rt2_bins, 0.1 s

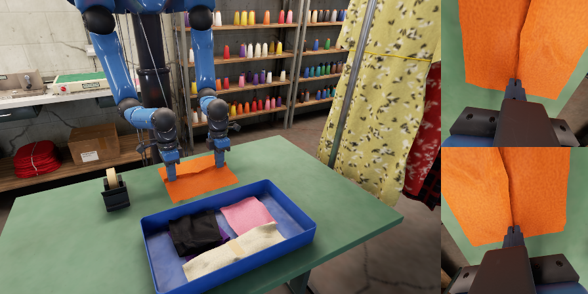R 551 -96 24, 3 0 -100, 100 3 3, 2. L 545 96 24, 3 0 -100, -100 -3 -3, 2. Base. Camera 1278 -229 548, -80 36 -49, 41 91 -1

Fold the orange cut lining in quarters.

0 128 128 134 128 125 128 247 128 128 133 128 125 127 247 128 128 128
